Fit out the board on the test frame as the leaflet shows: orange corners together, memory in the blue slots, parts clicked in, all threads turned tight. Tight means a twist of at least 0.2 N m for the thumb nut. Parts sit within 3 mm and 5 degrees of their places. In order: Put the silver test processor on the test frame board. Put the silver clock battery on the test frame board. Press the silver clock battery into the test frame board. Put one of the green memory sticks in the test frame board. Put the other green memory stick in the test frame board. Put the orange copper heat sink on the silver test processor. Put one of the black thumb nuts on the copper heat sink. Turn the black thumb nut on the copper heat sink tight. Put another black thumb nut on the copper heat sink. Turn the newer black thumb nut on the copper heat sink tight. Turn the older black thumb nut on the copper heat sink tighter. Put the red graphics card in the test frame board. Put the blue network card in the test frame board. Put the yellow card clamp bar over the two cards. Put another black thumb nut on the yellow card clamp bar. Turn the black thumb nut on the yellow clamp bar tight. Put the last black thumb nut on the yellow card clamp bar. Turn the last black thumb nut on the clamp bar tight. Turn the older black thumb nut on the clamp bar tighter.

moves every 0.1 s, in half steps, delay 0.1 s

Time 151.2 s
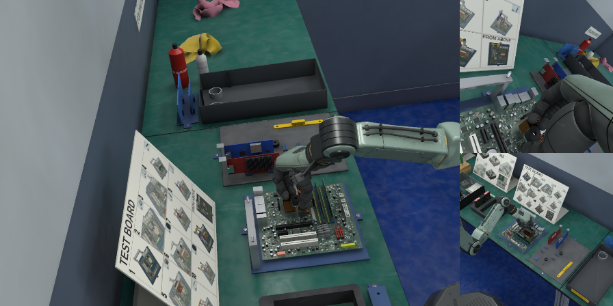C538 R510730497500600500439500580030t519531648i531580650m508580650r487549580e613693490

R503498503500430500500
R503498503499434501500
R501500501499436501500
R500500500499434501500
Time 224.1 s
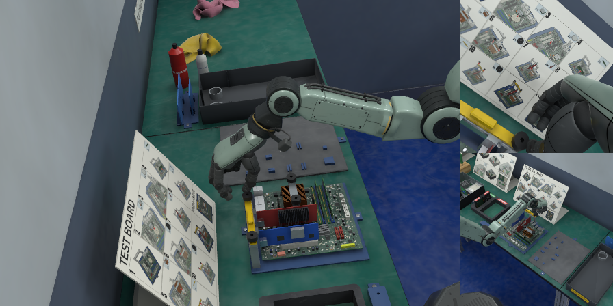C538 R478722498499600500400499495025t514536647i531581650m508580650r487548579e591683500

R499504458t507494502
R479502464t509499501
R464500480t509504500
R462500503t506508499
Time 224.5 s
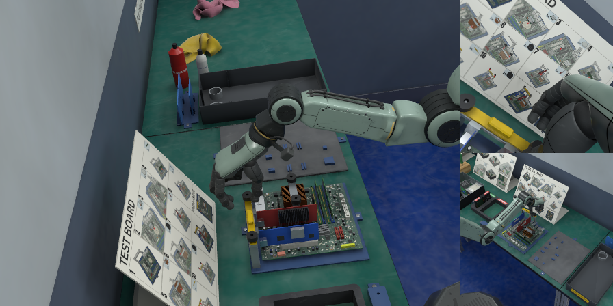C538 R477722491500600500400500495039t519523650i531581650m508580650r487548579e591683497

R467500524t502510499
R484500537t499510499
R504500542t495507499
R524502536t493502499
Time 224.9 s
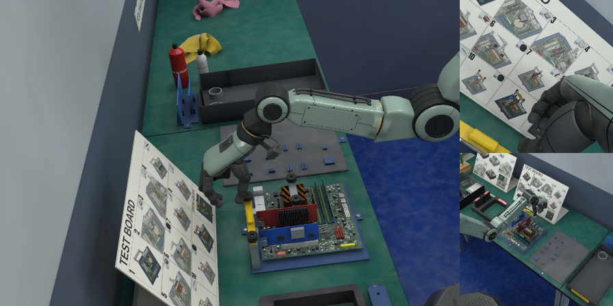C538 R471722495500600500400500495025t527536648i531581650m508580650r487548579e586680498

R537502522t492496500
R541504500t494492501
R536506479t497488503
R520506464t501487503
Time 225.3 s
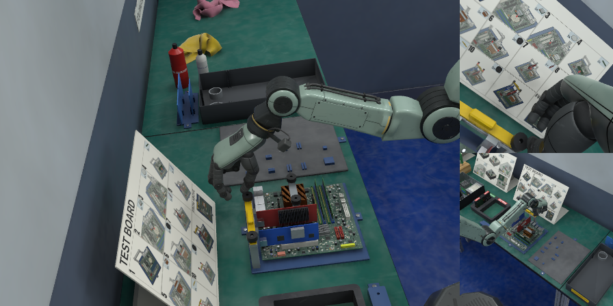C538 R477722499499600500400499495020t514541646i531581650m508580650r487548579e591683500

R503506456t506487503
R482504461t510494502
R464502477t511502501
R460500501t508507500
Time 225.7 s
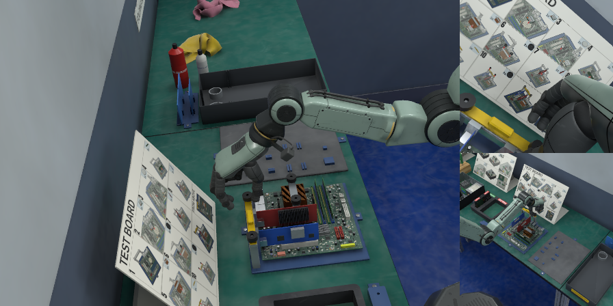C538 R477723491500600500400500495040t518521650i531581650m508580650r487548579e591684497

R468498525t504510499
R484500537t500510498
R504500542t495508498
R524502536t493503499
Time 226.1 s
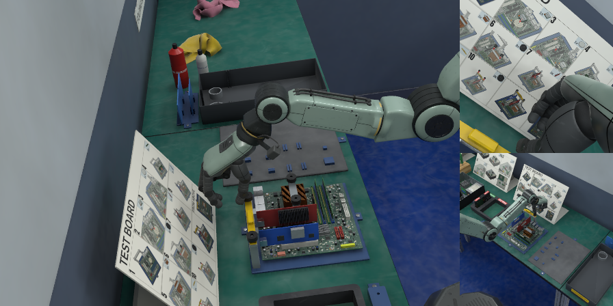C538 R471722495500600500400500495027t529534648i531581650m508580650r487548579e586680498

R539504523t491498500
R542506502t492493502
R538506478t495488503
R523506461t499486503
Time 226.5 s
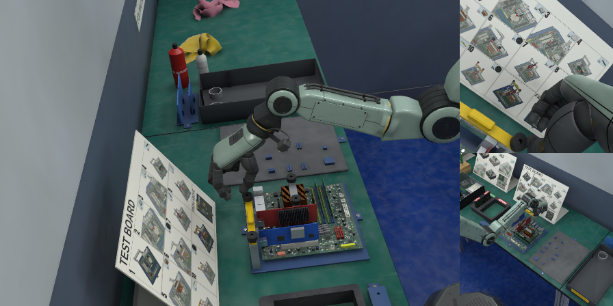C538 R477722499499600500400499495020t515542646i531581650m508580650r487548579e591683500

R503508456t505486503
R483506459t510492502
R465502476t512501501
R462502500t509508500
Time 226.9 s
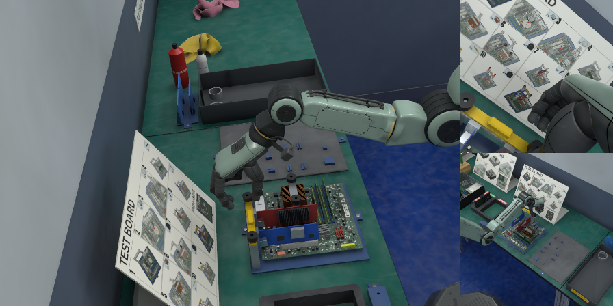C538 R477723491500600500400500495041t516520650i531581650m508580650r487548579e591683497

R467500524t505511499
R483500539t501511499
R504500545t496510499
R525502537t493504499
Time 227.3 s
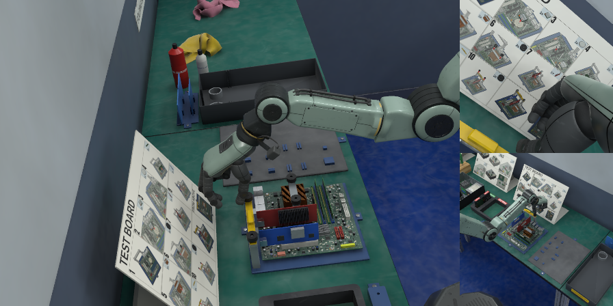C538 R471722495500600500400500495027t529534648i531581650m508580650r487548579e586680498

R540504521t491498500
R542506502t492493501
R538506478t495488503
R530506471t499485503
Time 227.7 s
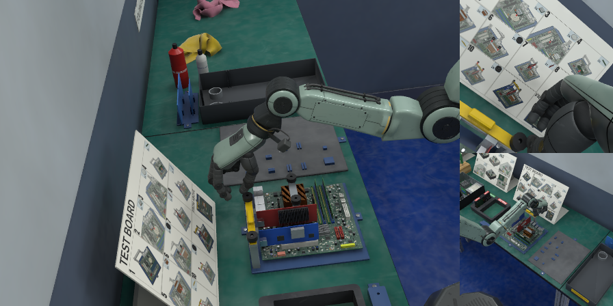C538 R477722499499600500400499495019t516542646i531581650m508580650r487548579e591683500

R526506478t505485503
R518504487t509490502
R508502497t505498501
R503502503t502503500
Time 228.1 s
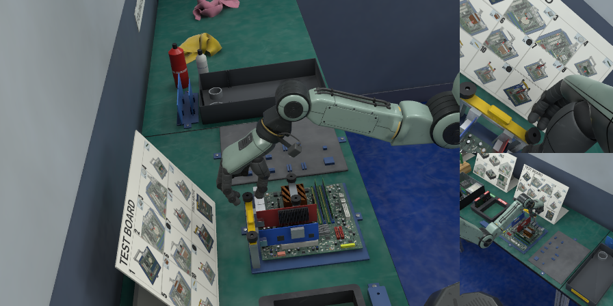C538 R482723495500600500400500495035t518526649i531581650m508580650r487548579e595686498

Rt501505499
Rt500504499
hold
R500500494
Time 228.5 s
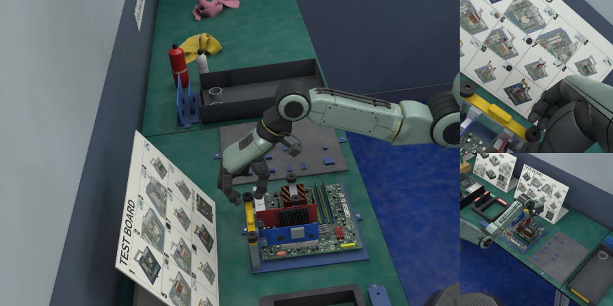C538 R482723495500600500400500495030t520531649i531581650m508580650r487548579e595686498

R502500472t500501500
R504500455
R514500483
R519500526
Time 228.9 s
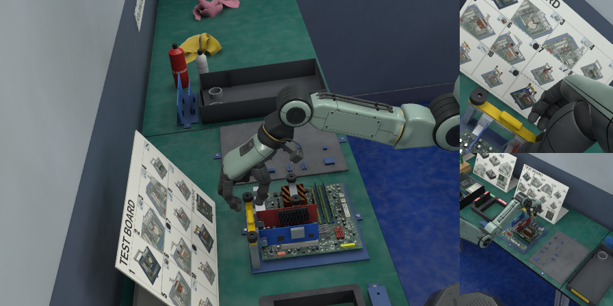C538 R483723489500600500400500495030t520532649i531581650m508580650r487548579e596686496

R509500561
R492502570
R479502546m499496499
R472500512i499497500m500499500
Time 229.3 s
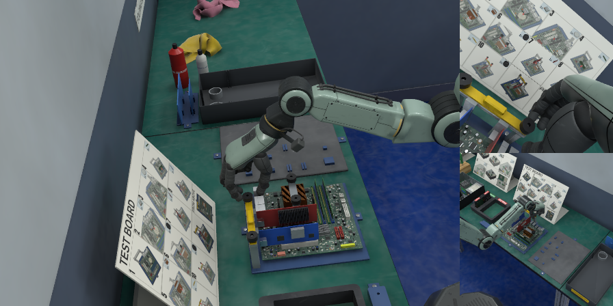C538 R483723501500600500400500495030t520532649i531582650m508581650r487548579e597686500

R478498468
R490500438
R508498436
R523498450
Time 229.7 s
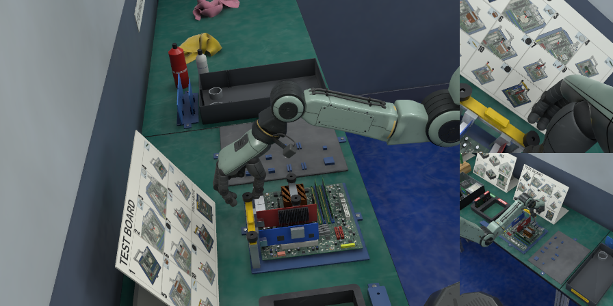C538 R480723493500600500400500495034t516527649i531580650m508580650r487548579e593684498

R527500492
R524502533
R509500561
R494502568500498497500
